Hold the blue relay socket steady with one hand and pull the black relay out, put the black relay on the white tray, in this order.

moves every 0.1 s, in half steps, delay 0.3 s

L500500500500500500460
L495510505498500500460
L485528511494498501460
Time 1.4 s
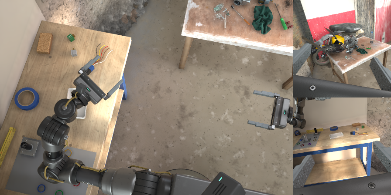C571 R602778336405513527525490596110e697811283 L469752365566507575569536437110e413799283

L473550521487496501461
L463570529483494502500
L455586535481492502500
L451596538479490504500
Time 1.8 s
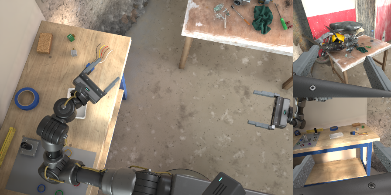C571 R602778336405513527525490596110e697811283 L466757368565511576569534436070e413801282

L448600540479490504500
L448600542477492503500
L448600542477492503500
L448600542477490503500
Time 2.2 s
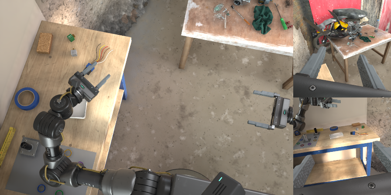C571 R602778336405513527526490596110e697811283 L456776375560523577573526436060e414804279

L448600540477490503500
L449598538477490503500
L446600539477490503500
L448602540477490503500
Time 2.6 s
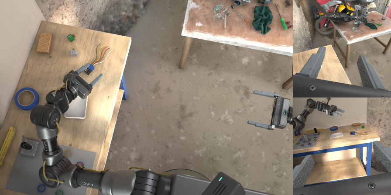C571 R601778336405513527526490596110e697811283 L446797384555536575576516437060e413802279

L448598540479490504500
L448598540479490504500
L451590536479492504500
L454582533481492504500
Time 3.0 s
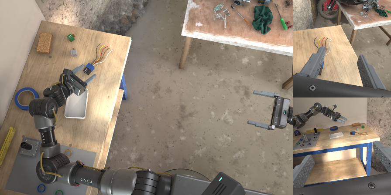C571 R601778336405513527526490596110e697811283 L435818392550549571579507439060e412796283

L461564526485492503500
L473548521489494502500
L485526513494496501500
L495510505498498502500
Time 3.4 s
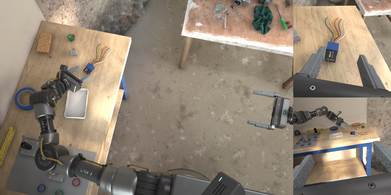C571 R602778337405513527526490596110e697811283 L426836399545559566582501443060e413790293

hold
hold
hold
hold
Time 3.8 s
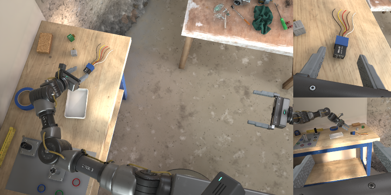C571 R601778337405513527525490596110e697811283 L424839400544561565583500444060e414791296

L500502502
L503510507
L508522512
L512536519
L514546521
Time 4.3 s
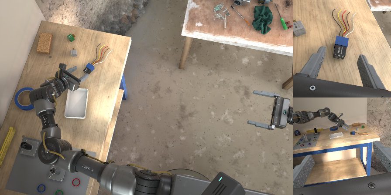C571 R602778336405513527525490596110e697811283 L424840401544562565583500444060e415791297

L514544521
L512536519
L511528515
L508522510
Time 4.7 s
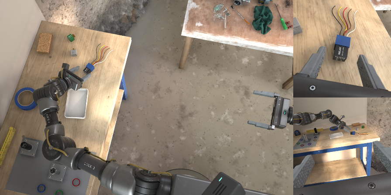C571 R602778337405513527526490596110e697811283 L426847404544561565583500444060e419796302

hold
L502504502
hold
L500500500500500500460
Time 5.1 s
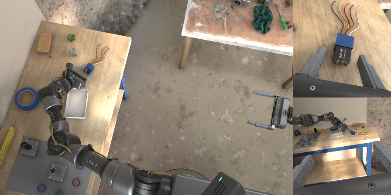C571 R602778337405513527526490596110e697811283 L428853407544561565583500444060e421799305

L500498500500500500460
L500498500500500500460
L500498500500500500460
L500500500500500500463
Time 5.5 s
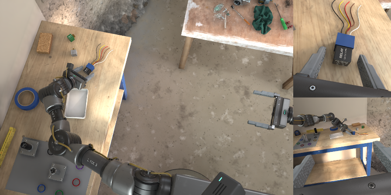C571 R602778336405513527525490596110e697811283 L428853407544562565583500444051e421799305

hold
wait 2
R493504503503498497460 L498482498
R484510507505494495460 L497462495
R473514512508492492460 L493438492e486478489
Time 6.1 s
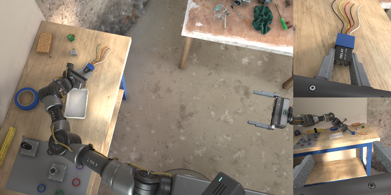C571 R602778336405513527525490596110e697811283 L428853407544561565583500444027e421799305

R466520517511490488467 L496422489
R458524522513488486500 L508410483497502497500
R454528523516486485500 L526408475493506492500
R451530526516484483500 L557426465488508487500
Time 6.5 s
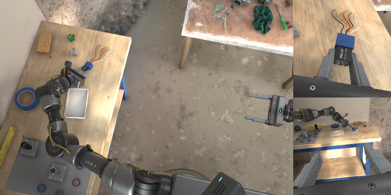C571 R596781339404517522520484597064e693810288 L427842406544562566583500445027e418794302

R451530526516484481500 L583454457483512482500
R449530526516484481500 L599480452480512477500
R449530526518484481500 L602496453480514477500
R449530526518484481500 L605504451480514477500e506528499
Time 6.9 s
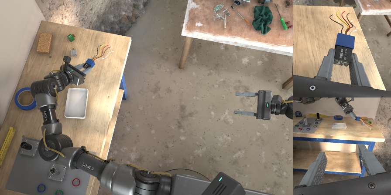C571 R586787344405527514506471596060e686806299 L437827399551563558580489441027e415788299

R449532528516484481500 L609502452478514477500e508526500
R451532528516486483500 L604502453478512477500e504518499
R451532526516486483500 L607502452478514477500
R451530526518484481500e459454538 L607502450480514477500
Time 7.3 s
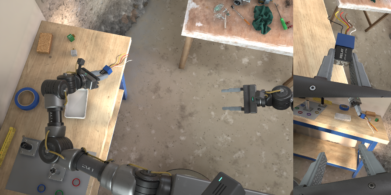C571 R576793350408538506490460591060e677800309 L458826390565561544572469437027e415792298

R451530528518484481500e459444538 L607500452481514475500
R451530528516486481500 L604500453479512475500
R447534527516486481500 L607500452478514477500
R443536526516484483500 L604500453480514477500e524540513
